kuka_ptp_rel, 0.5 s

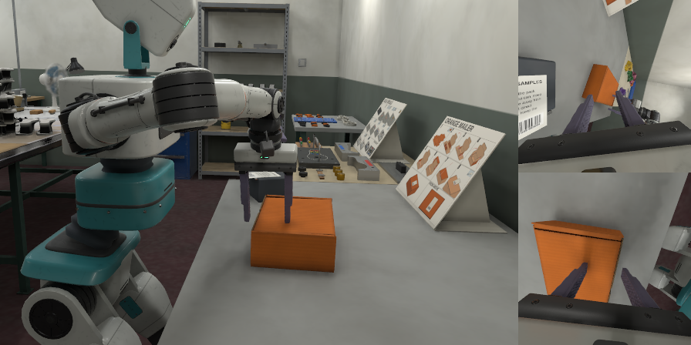R joints 108 44 -102 120 -77 72 -12, 386 -105 91, 4 21 -98, -100 6 -3, 79. L joints 79 101 -82 116 -29 55 -149, 398 280 182, 36 -83 -43, 41 -28 87, 52. Torso joints 273. Base. Camera 418 -1122 421, -5 97 -22, 100 6 2

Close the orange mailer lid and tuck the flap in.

R: PTP_REL {A1 -0.15, A2 0.01, A3 0.25, A4 -0.01, A5 -0.04, A6 0.19, A7 0.05}
R: GRIP(78.2)
L: PTP_REL {A1 8.09, A2 20.32, A3 -23.51, A4 -0.68, A5 11.70, A6 6.38, A7 -18.05}
L: GRIP(44.2)
